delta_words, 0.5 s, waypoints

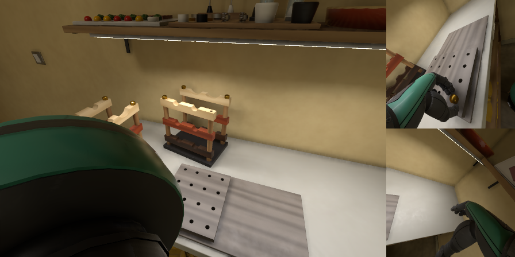R 429 193 93, 0 100 0, 82 0 57, 96, tips 15 -12 123, 21 106 124, 4 106 125, -13 107 122, -28 104 102. L -117 575 380, 1 100 1, -91 1 -41, 31, tips 15 -24 124, 24 -70 125, 6 -70 125, -10 -40 66, -21 -39 60. Base. Head 56 33. Camera 616, -1 55 84, 100 1 0

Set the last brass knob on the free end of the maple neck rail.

R right 0 L down 3 tipaway 0 close 19t501488497i499508498m500508498r499500497l501500498 B500500500
